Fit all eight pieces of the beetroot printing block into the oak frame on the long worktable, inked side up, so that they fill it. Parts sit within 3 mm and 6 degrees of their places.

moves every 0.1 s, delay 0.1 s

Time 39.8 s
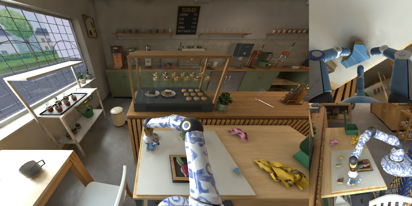C532 R489688382500600499404500473052t500466636i530517636m471517635e542587333

Rt500501499m503499499
Rt500501500i495497500m504498500
Rt500502500i495497500m505497500
Rt500503500i495497500
Ri495497500m504497500
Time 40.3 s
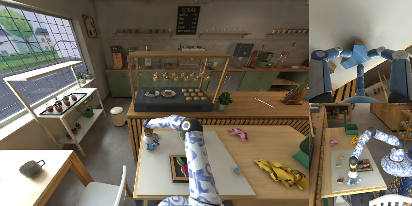C532 R489689382500600500404500473040t500470633i523513633m477513633e542587333

Rt500506500i495497500m500500499
Rt500501500i499499499m501499499
Rt500504498i494497496m506496497
Rt500507495i490493492m511494494
Rt500510495i487492491m513492492
Ri488492492
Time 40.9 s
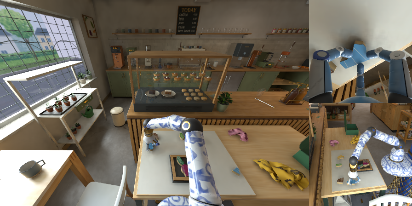C532 R489689382500600500404500473034t500472633i520512633m479513633e542587333

Rm511492493
Rm510491493
Rm509490493
R501498499
R503486498500499500500
R506473495502498501500e513482490
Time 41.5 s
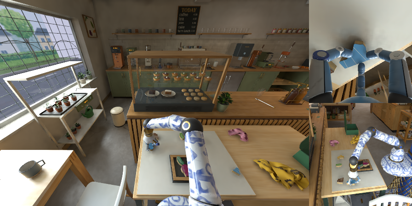C532 R489689382500600500404500473033t500471633i519512633m482513632e542587333

R519469485509496503500
R533473474517494505500
R541481467520493504500t500511494i490491493m508490494
R544490464518493502500
R543497463507493499500
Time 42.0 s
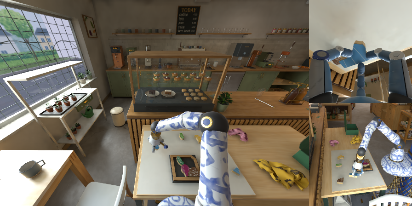C532 R502676372494597523406503465033t500471634i518512632m481513632e553564315

R544500464497493495500
R545501467488493493500e532499482
R543501468481493493500t500512492i492491493
R538502471481494495500
R531504476486495497500
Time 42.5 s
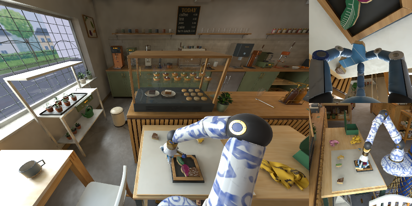C532 R526675353499599516412506452033t500470634i518511632m481512632e565555299

R521509483491497499500i493492494m507491494
R512513491495498500500
R505509496
hold
R500500500
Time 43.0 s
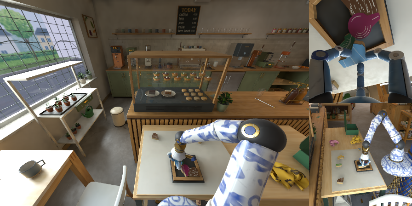C532 R536679344500600502415501447033t500470634i518511632m481512632e573559298

Ri494491495m507491495
hold
hold
R499500499502499498500
R499502498504498497500m506490495
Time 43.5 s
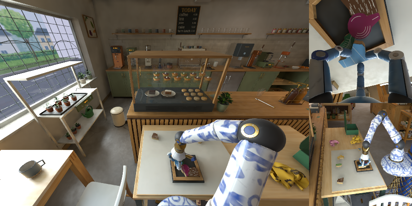C532 R536679344501600502415501447033t500470634i518511632m481511632e573559299

R498502498504499497500
R499501499
R500501499
R501502499t500514492i495492496m505490496
R500503500
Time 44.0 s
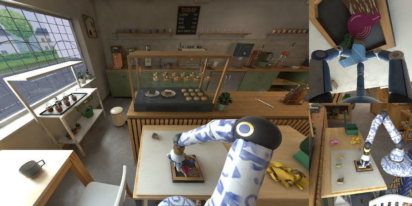C532 R536680344504600506416507446033t500469634i518511632m481511632e569557298

R500504500
R501504500
R503504500
R503504500
R501504500t500514491i496491496
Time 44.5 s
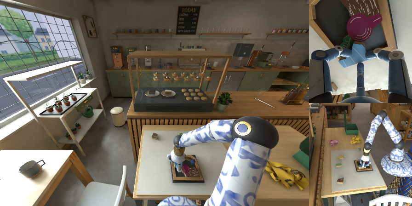C532 R537683344504600506416507446033t500470634i518511632m481511633e569558300

R500504500
R500504500
R500504500
R499503500
hold
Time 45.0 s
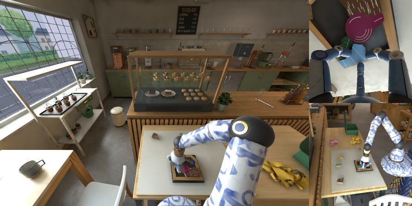C532 R537685344504600506416507446033t500470633i518511632m481511633e569559302

hold
Rt500511494i496495497m505494496
Rt500504498i499498499m501497499
Rt500499501i501500500m499500500
Ri501501500m499501500
Rt500497503i502501500m498501500
